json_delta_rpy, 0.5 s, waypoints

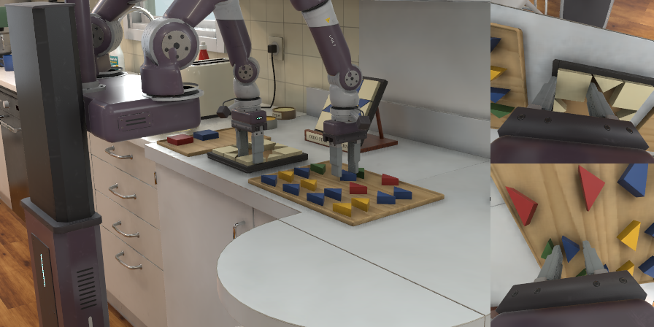R 456 -296 33, 0 0 -100, -100 6 0, 41. L 351 -51 36, 0 -1 -100, 2 100 -1, 57. Base. Camera -617 -1460 499, 54 80 -27, 82 -57 -4

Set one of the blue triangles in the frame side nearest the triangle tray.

{"right": {"position": {"x": 0.0, "y": 0.1, "z": 3.3}, "grip": 0.25}, "left": {"position": {"x": 0.0, "y": -0.4, "z": 2.8}, "grip": 0.77}, "base": {"forward": 0.1, "left": 0.0, "turn_left": 0.0}}
